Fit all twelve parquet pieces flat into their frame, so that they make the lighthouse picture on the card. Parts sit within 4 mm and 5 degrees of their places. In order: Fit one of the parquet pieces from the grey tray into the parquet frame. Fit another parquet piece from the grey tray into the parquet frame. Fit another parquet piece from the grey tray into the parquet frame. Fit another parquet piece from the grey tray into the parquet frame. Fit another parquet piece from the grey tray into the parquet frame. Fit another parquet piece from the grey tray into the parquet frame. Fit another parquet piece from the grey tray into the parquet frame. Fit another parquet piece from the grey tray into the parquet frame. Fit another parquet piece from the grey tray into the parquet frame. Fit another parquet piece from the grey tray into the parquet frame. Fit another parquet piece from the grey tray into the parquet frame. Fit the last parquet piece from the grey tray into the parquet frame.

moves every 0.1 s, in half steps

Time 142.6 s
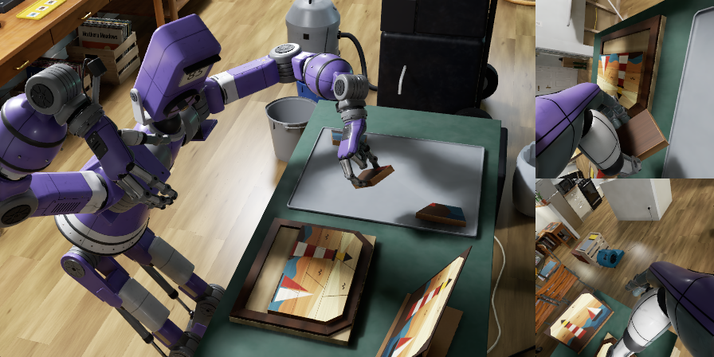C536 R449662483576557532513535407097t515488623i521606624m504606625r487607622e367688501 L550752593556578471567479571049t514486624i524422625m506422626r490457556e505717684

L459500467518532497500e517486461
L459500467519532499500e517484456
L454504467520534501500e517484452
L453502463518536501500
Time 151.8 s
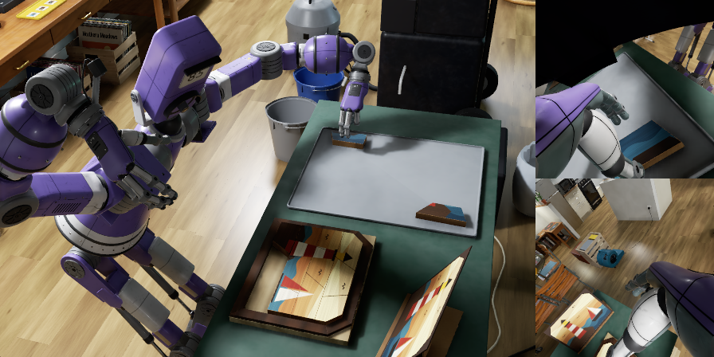C536 R449662482576557532513535407097t515488623i521606624m504606625r487607622e367688501 L549772684500600499534501594066t515493624i524413625m506412625r490460566e489725706

L500514500497498499500
L502528499t500498500i500503500m500503500
L502536499t500495500i500505500m500505500e502504499
L502534499i500505500m500505500
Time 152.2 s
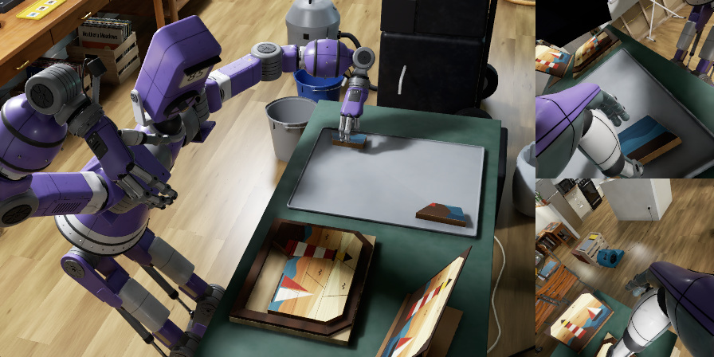C536 R449662483576557532513535407097t515488623i521606624m504606625r487607622e367688501 L549778684500600498533502594059t515490624i524416625m506416625r490460566e489726706

L500524500t500496500i500505500m500505500
L500518500t500496500i500505500m500505500
L500508500t500496500i500505500m500505500
Lt500501500i500501500m500502500
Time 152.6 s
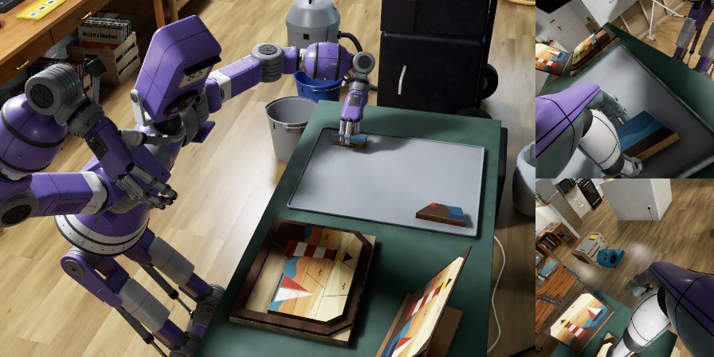C536 R449662482576557532513535407097t515488623i521606624m504606625r487607622e367688501 L549781684500600498533502594052t515488624i524421625m506421626r490460566e489727706

Lt501493499i500503499m500503499r500500499
Lt501484498i499507499m500507498r500500497
Lt502477497i499510499m500510498
L500492500r500500497
L500482500t501477496i499512498m499512497r500500497
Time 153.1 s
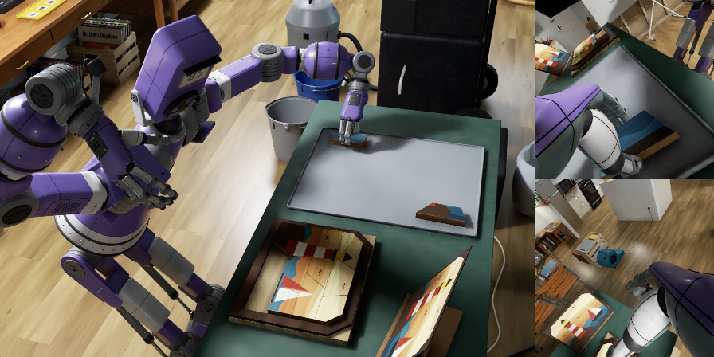C536 R449662483575557532513535407097t515488623i521606624m504606625r487607622e367688501 L549780684500600498533502594049t515485624i524421625m507421625r490460562e489726706

L500466500t501478496
L502456499r500500497
L514452488503504492500
L526458474505510481500r500499497
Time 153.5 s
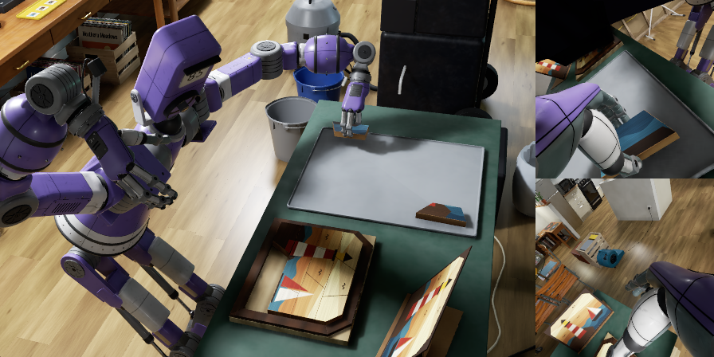C536 R449662483576557532513535407097t515488623i521606624m504606625r487607622e367688501 L551771682504600499535499594049t515486624i523422625m506422625r490460559e489724705

L530458458508514473500
L526460446509514468500
L517462435508516467500r500499499
L509466427505516465500e487488510
